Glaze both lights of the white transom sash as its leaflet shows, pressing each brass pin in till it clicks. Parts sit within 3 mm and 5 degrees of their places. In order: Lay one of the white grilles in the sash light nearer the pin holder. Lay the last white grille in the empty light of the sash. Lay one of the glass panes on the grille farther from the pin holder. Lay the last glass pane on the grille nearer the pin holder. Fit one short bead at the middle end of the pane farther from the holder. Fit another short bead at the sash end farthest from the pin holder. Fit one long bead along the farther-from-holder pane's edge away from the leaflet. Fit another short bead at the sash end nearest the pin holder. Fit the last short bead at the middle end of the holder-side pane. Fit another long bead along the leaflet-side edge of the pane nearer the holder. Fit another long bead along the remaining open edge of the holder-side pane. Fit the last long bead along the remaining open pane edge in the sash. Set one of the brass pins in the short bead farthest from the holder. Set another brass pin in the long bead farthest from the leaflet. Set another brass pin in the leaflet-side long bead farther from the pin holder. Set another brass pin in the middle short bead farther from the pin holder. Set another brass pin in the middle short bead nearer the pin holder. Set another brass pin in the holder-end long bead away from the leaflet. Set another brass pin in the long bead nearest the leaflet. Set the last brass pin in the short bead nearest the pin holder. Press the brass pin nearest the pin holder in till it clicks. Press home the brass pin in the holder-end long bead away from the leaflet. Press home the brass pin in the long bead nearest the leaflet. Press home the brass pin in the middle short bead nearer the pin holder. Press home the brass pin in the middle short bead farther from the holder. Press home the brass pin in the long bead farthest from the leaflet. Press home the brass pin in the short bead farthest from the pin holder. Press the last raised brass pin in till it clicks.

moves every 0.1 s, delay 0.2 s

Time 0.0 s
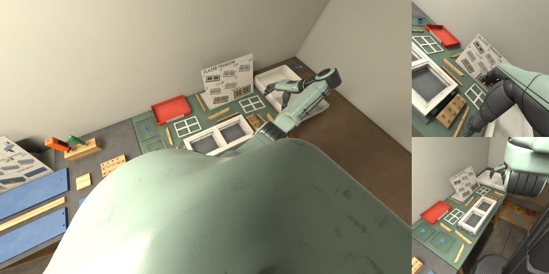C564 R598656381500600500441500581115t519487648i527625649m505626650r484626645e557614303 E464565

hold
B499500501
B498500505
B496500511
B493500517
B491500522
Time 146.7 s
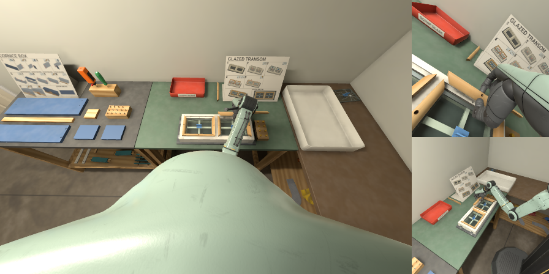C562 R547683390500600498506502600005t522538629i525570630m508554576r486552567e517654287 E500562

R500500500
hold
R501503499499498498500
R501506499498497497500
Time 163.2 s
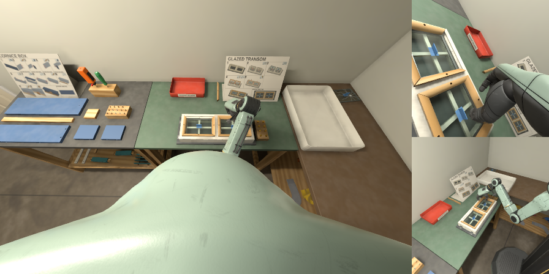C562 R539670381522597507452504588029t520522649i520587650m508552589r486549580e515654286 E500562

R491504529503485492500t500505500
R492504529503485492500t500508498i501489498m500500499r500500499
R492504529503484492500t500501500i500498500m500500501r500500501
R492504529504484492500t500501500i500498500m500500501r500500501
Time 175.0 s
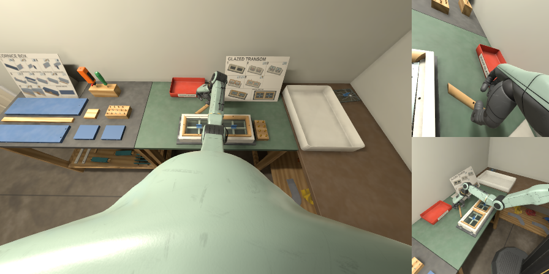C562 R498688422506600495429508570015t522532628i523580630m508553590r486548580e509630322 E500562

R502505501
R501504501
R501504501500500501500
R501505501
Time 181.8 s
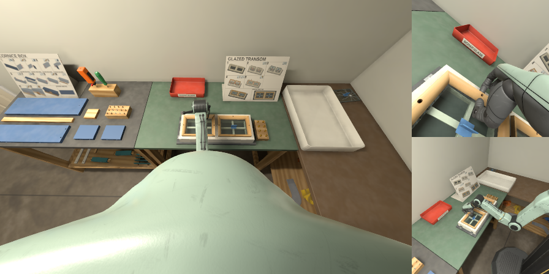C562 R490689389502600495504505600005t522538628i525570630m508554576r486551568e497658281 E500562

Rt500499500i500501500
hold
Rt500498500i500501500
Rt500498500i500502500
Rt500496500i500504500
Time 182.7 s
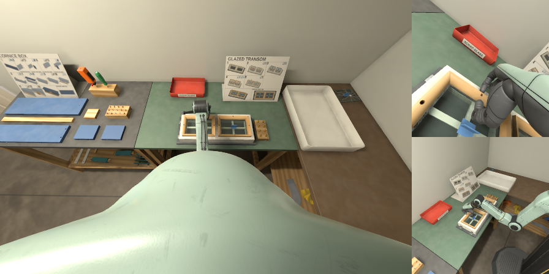C562 R490689389500600495504505600013t522533628i524578630m508553580r486550571e497658281 E500562

R500500502m500499506r500500505
R501499505m500499505
R501499506r500500502
R500500505i500498500
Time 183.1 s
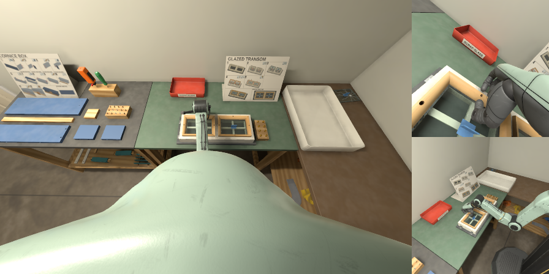C562 R490689391500600495504505600014t522534628i523581630m508553588r486549579e497657282 E500562

R500500502i500497500
R500500500t500502500
hold
R500500500
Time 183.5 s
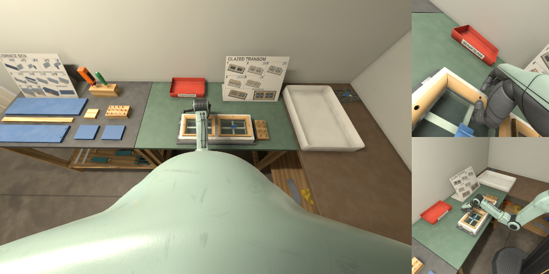C562 R490689392500600495504505600013t522533629i523579630m508552589r486549579e497657283 E500562

hold
Rt500502500
R500499500
R500494500
R500487500
R500477500
R500472500t500499500
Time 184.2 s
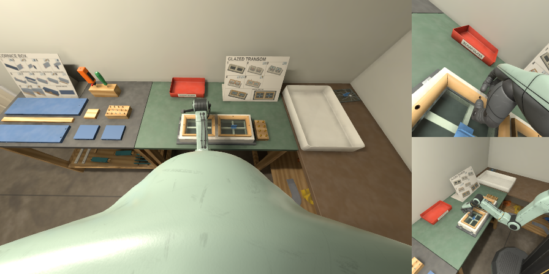C562 R490687391500600495504505600011t522535629i523579630m508552589r486549579e497657283 E500562

R500475500
R500483500
R500491500
hold
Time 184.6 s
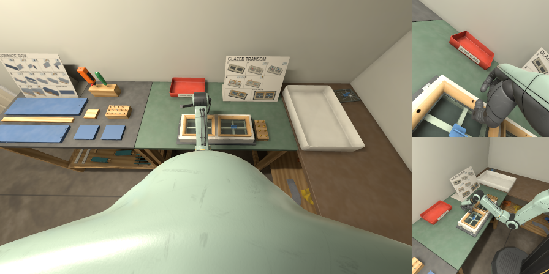C562 R490676391500600495504505600012t522535629i523579630m508552589r486549579e497655287 E500562

R500500500
hold
Ri500500501
Rt501497505i500504507m499500505
Rt500485515i500519517m498502524
Rt499468519i501536518m498526549
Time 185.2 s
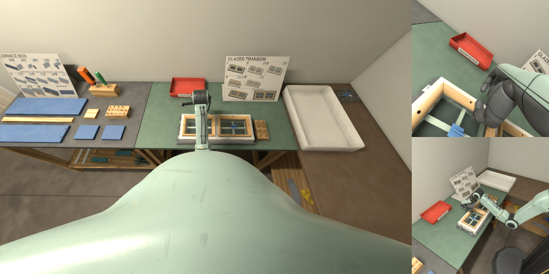C562 R490675391500600495504505600012t522534629i523579631m508552589r486549579e497655287 E500562

Rt501460513i504539509m500564552
Rt499469504i504524501m501562533
Rt498484499i507510499m502539510
Rt497494499i505503500m501520501
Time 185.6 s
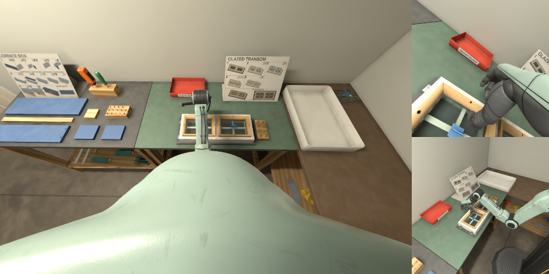C562 R490675391500600495504505600091t522497649i525620650m507594647r486549579e497655287 E500562

hold
R501499500t499501501i501496501m500497500
R505498498t500505501i500493501m500490499
R510498496t500509501i500491500m500490499
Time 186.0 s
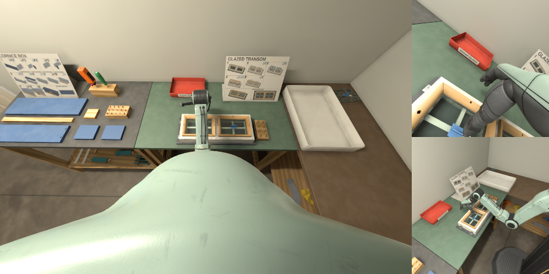C562 R491675391500600495504505600115t520487648i531623650m508623650r486549579e497655287 E500562

R515498495501500500500t500511501i500493499m500492500
R518497494501500499500t500511500i500496498m500491500
R522498492t500507499i500495499m500490500
R527499490501500498500t500504499i500493500m500489500
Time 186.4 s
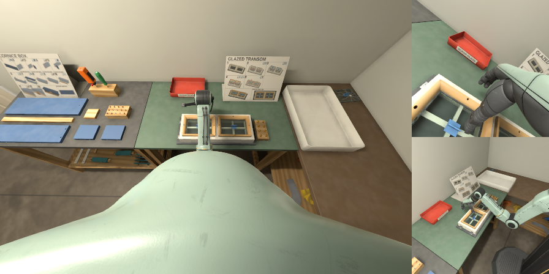C562 R495674390500600496504504600094t520498650i531612651m508611650r486549579e499656285 E500562

R531500489t500506500i500491500m500489500
R532500489501500498500t500509500i500490500m500489500
R532500489501500498500t500510500i500489500m500489500
R532500488501500498500t500510500i500489500m500489500
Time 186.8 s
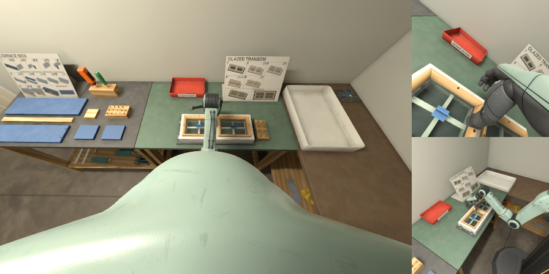C562 R508673385502600497504503600075t520506649i531603650m508597650r486549579e503657281 E500562

R533501488501500498500t500510500i500489500m500489500
R533501489501500498500t500510500i500489500m500489500
R532501489501499498500t500510500i500489500m500495500
R533502488t500510500i500489500m500495500
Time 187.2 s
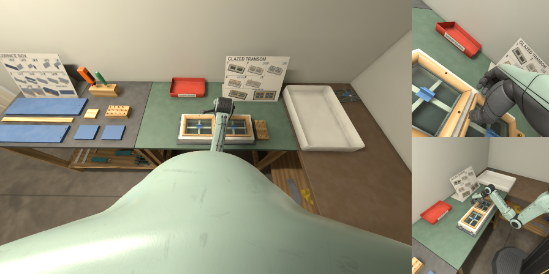C562 R522674380505600499504500600049t520518649i531589650m508583650r486549579e506659277 E500562

R533502488500500498500t500511500i500494500m500496500
R533502488501500497500t500507500m500499500
R533502488t500509497i500494498m500494498r500500499
R533502488501500498500t500501500i500498500m500499500r500500501
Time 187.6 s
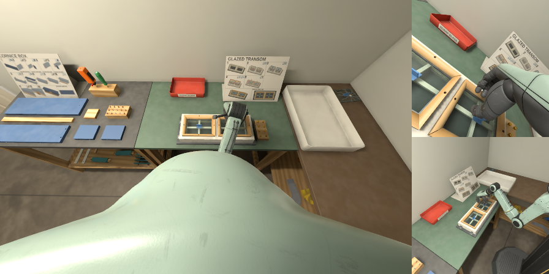C562 R537674375508600501503499600027t520531649i531578650m508577650r486549579e510659274 E500562

R533503489501500498500t500503500i500499500
R532504489501500498500t500508498i499497499m500498499r500500499
R532503488501500498500t499500500i500501500m500501500r501500500
R532503488501500498500t500501500i500499500m501500500r500499500
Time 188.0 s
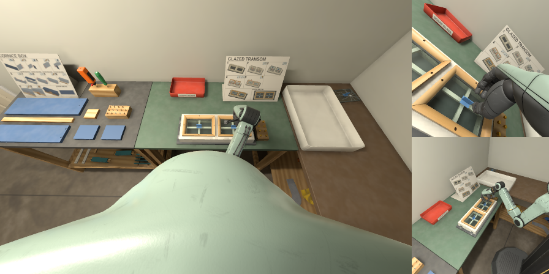C562 R552675370510599503502497600021t520535649i531575650m508575650r486549580e513659272 E500562

R533503489501500497500t500497502i501502501m500502501r500500501
R533504489t500499501
R532505489501500498500
R531505489501499498500
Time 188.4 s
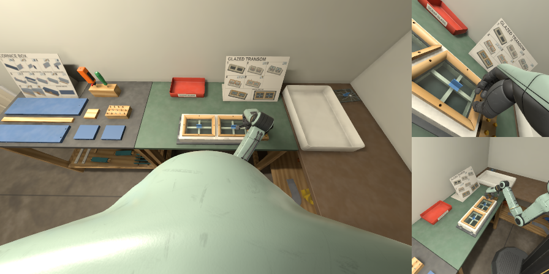C562 R566677365514599504502495600019t519537649i531575650m508575650r487548580e517659270 E500562

R530505489501499498500
R529506490501500498500
R524507491
R517507493500500499500
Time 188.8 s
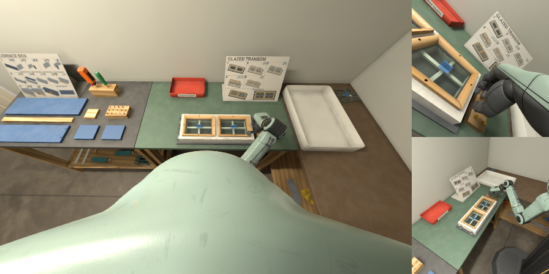C562 R580679360516599506501494600019t519537649i531575650m508575650r487549580e521658269 E500562

R513507495
R510506496501500499500
R506503498
R502501499500500499500
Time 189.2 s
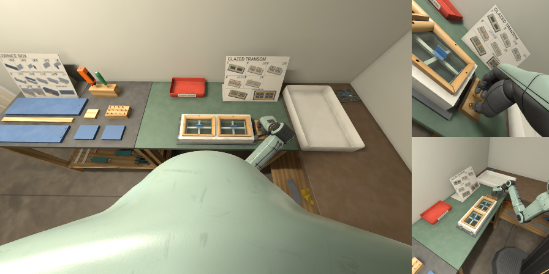C562 R587682357517598506501493600019t519537649i531575650m508575650r487549580e523658269 E500562

hold
hold
R499506498
R499513497
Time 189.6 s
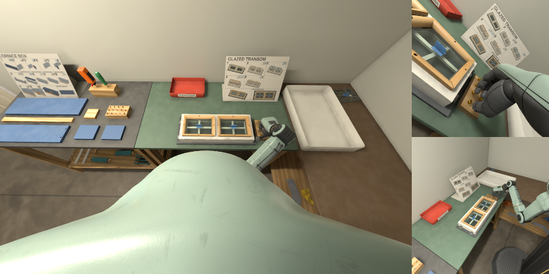C562 R588683356518598507500493600019t519537649i531575650m508575650r487549580e523658269 E500562

R500516497
R500515498t500503500i500498500m500499500
R500512500t500506500i500495500m500495500
R500509500i500495500
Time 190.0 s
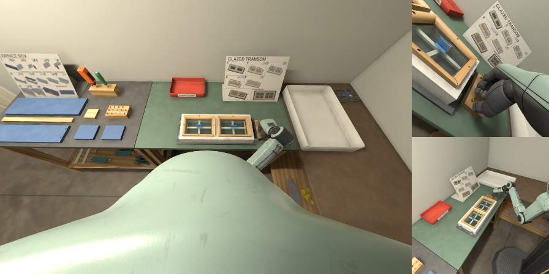C562 R588688355518598507500493600019t519537649i531575650m508575650r487549580e521659267 E500562

R500505500t500505500i500494500m500495500
Rt500505500i500494500m500495500
Rt500505500i500494500m500495500
Rt500500499i499493499m500495500
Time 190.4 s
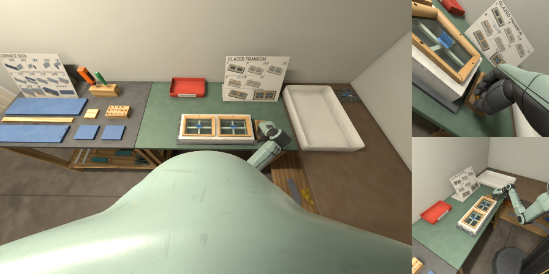C562 R588691356518598507501493600008t520543649i531569650m508570650r487549580e521659266 E500562

Ri499499499m500495500
Rt501506499i499496499m500500499r500500499
Rt501511498i499496499m500500499r500500497
Rr500500496
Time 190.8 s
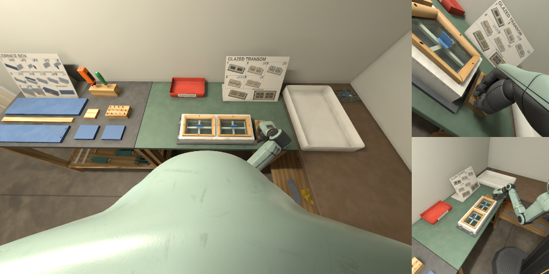C562 R588691356518598507500493600003t519543649i531566650m508564650r487549580e521659266 E500562

Ri499495498m500498499
Rt501507498r500500497
Rr500500497
hold
